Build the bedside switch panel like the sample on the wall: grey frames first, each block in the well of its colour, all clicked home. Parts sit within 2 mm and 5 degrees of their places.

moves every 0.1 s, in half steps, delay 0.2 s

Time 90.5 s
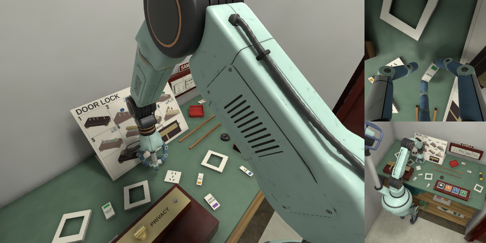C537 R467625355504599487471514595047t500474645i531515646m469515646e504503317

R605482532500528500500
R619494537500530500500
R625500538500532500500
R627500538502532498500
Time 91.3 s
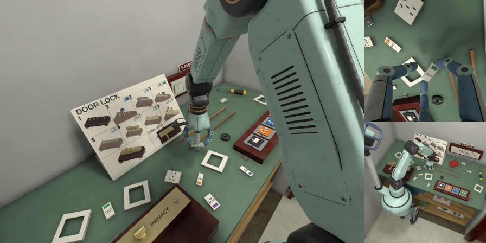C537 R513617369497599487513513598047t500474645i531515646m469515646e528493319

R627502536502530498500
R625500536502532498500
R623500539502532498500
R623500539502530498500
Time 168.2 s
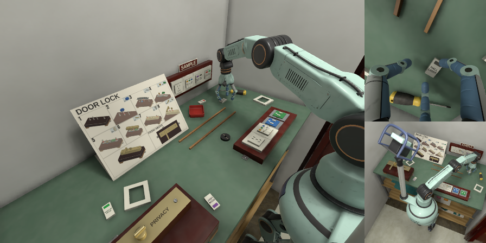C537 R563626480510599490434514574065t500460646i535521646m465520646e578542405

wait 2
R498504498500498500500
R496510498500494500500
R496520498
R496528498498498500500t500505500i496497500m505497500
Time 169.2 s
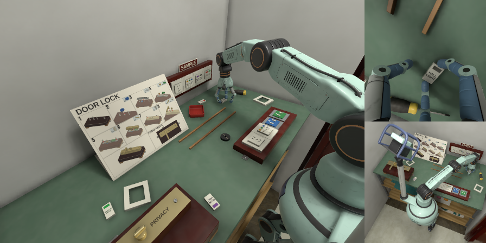C537 R562632479510599489432515572056t500464646i532518646m469518646e577545405

Rt500502499i495498499m505498499
Rt500503498i491495498m510495498
Rt500504498i489495497m511494497
R502504500500498500500i490495498
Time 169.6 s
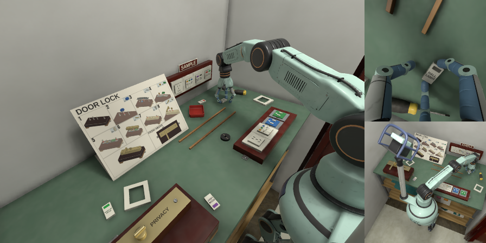C537 R562632479510599490432514572053t500468646i532517646m469517646e577545405

Rt500502500i490497498m510497498
R502502500500500500500
R500502500
R500500500
R500492500t500499500i491499498m509499498
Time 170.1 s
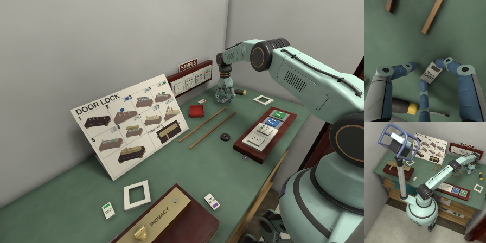C537 R562632479509599490431514571047t500472645i531514646m470513646e577545405

R502476498m508499498
R504450494500506500500i492499499
R509432487500514500500t500499501m508500499
R525440462500532500500i493499499
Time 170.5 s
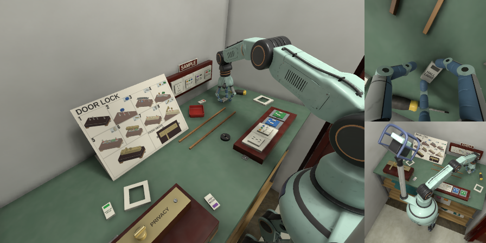C537 R562628479510599490432514572048t500472645i531514646m470513646e577543405

R543462430500550500500t500499500
R557482405502562502500
R566494393502566502500m507499498
R568498388500566502500
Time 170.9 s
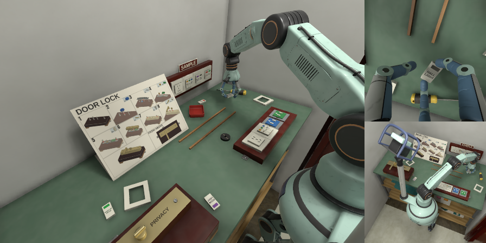C537 R569618468506599489455513588049t500471645i531514646m470514646e580525399

R569500386498566500500
R569502384498566500500i493500498
R567502386498566500500
R569500384500568500500
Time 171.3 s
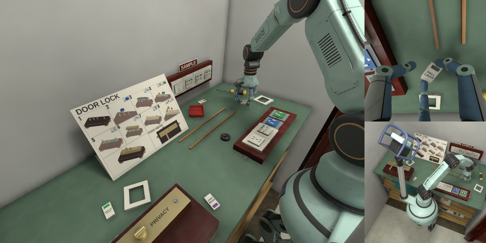C537 R583617444499599489502511599049t500470645i531514646m470514646e589502386

R567500386500566500500i493499499
R562500399498564498500
R552502416498558498500
R532508447498538500500
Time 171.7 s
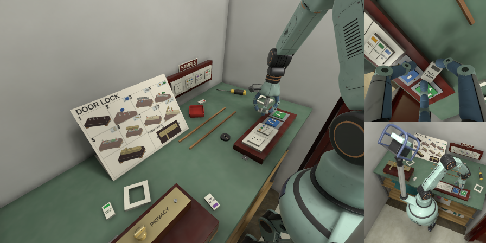C537 R598617420494599492550510586049t500470645i531515646m470514646e596489372

R514512475500520500500
R505510492500508498500
hold
hold
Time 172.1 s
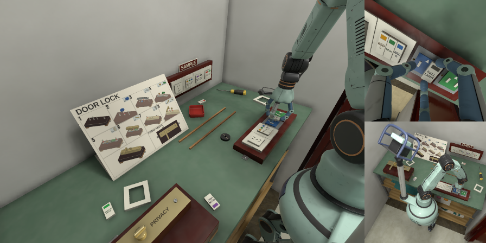C537 R604619410492599494571510570049t500470645i531515646m470514646e599485366

hold
hold
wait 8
R500500498498498500500
R500502496
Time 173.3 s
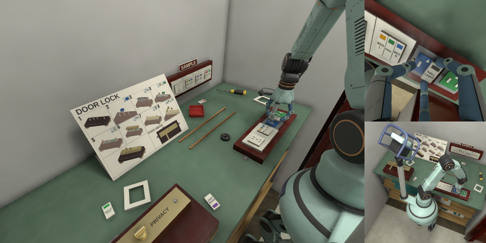C537 R604619410493600493571510570049t500470645i531515646m470514646e599485366

R500502496498496502500
R500502496
R500504498500498500500
R500508500
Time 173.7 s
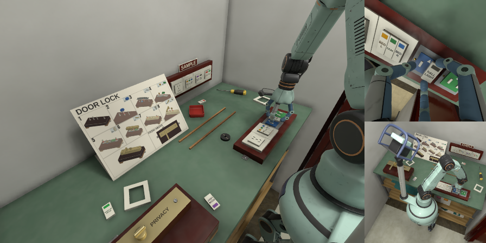C537 R604620409492599492569511572049t500470645i531515646m470514646e599485367

R500510500
R500508500
R500506500
hold
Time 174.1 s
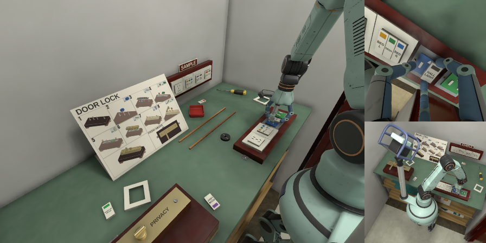C537 R604621409492599492569511572049t500470645i532514646m470514646e599486368

R500500500
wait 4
R498502498t500499500i493500498m505500499
Rt500495501i497502499m501503500
R498502498t500491502i502505501m497505501
R498502498t500491502i503505501m496506501
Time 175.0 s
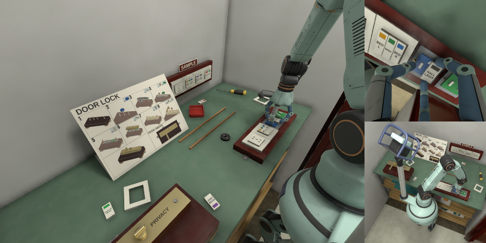C537 R603622409492599492569511572049t500470645i532514646m470514646e599486368

R498500498i503505501m496505501
R500496498t500498500
R500488500i501501500m499501500
R500484500
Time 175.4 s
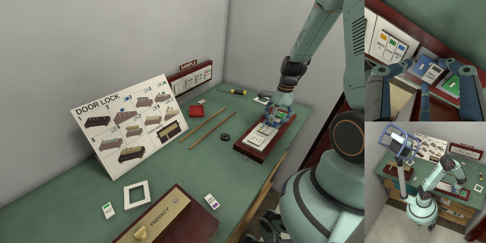C537 R603622408492599492569511572062t500461647i534519647m466520647e599486368

R506484494
R513488487498500502500
R526494476
R532502467496500502500
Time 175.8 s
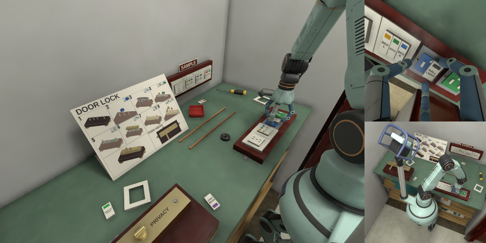C537 R603619408492599492569511572064t500460647i535520647m465520647e599485366

R522516476
R507528491
R502528498i499500500
R500528496
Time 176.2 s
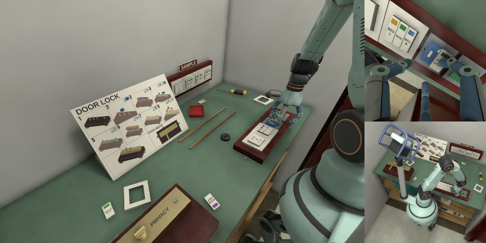C537 R609619403490599491568514572064t500460647i535520646m465520647e602484364

R500526494i499503504
Ri499504505
Ri499505506
Ri499506507
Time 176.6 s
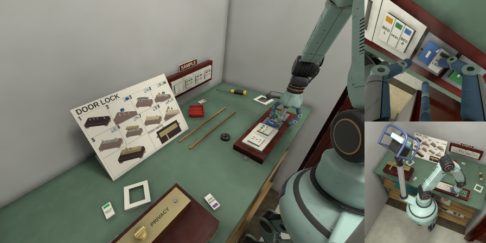C537 R609621403490599494568512572063t500460647i535517642m465520647e602484365

Ri498507507
R497512492
R497500492t500499500i500509506m499500500
R498480494490498499500
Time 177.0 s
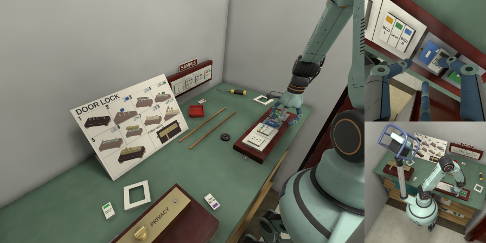C537 R609621403490599495568511572063t500460647i535517644m465520647e602484365

R496460494492492499500i500507503
R479462482494472498500i500500499
R455480463496450500500i500496497
R431492443496432500500i500495497
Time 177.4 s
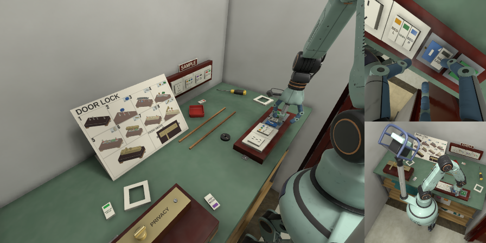C537 R608615402490599491566513574067t500459647i536525650m465520647e601482360

R414498426496420500500
R405500415496416500500
R405500413496416500500
R403500411496414502500
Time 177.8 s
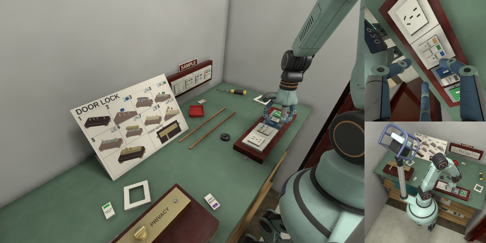C537 R595613390497599485524515596065t500459647i535521647m465520647e594478352

R401500411496414502500
R401500413496416500500
R401500411496416500500
R403502411496416500500
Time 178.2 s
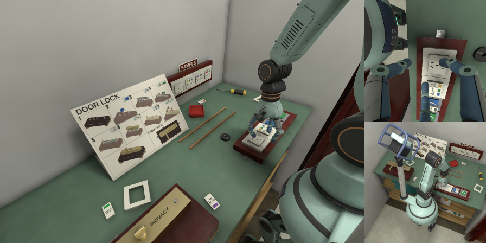C537 R575613371507599485462517591065t500459647i535520647m465520647e588475341

R403502411496416500500
R403500409496416500500
R401500407496414498500
R403504411496416498500
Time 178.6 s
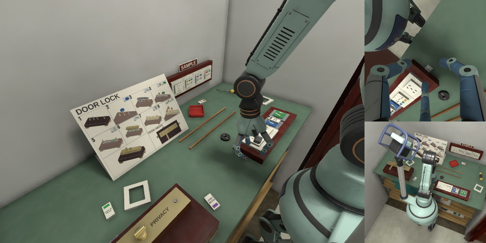C537 R554613353517598491416519551066t500459647i535521647m465520647e580476336

R403508411498416498500
R411524417498418500500
R422542426498422500500
R446552448498442500500
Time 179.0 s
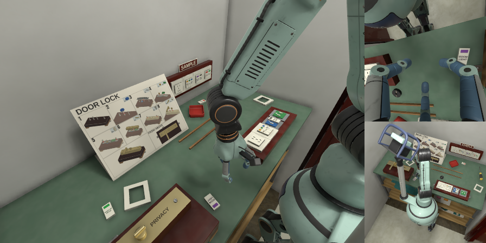C537 R534613334522597504403522489066t500459647i535521647m465520647e567479330

R469554468498464500500
R487540487498482500500
R496522498
hold
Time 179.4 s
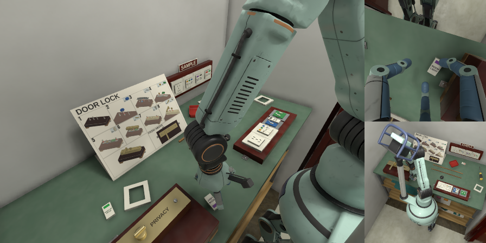C537 R522623322520597512418523448066t500459647i535521647m465520647e551487323

R500502500
hold
hold
hold
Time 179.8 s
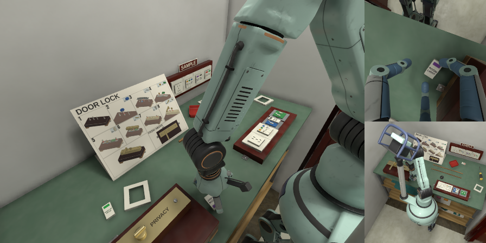C537 R521626322519597512419523446066t500459647i535521647m465520647e549488323

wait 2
R500504500
R502510500
R502522500
R500528500t500505500i495497500m505497500
R500524500
R500514500t500505500i495497500m505497500
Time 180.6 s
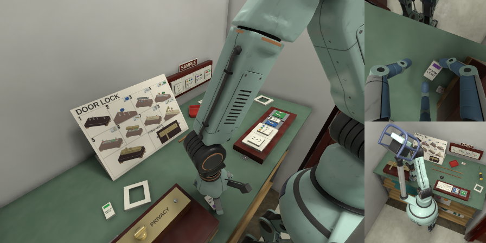C537 R521628322519597512419523446066t500459647i535521647m465520647e547490323

R502508500t500505500i495497500m505498500
R502508502t500505500i495498500m505498500
Rt500501499i497499499m503500499
Rt500503498i493497498m507497498
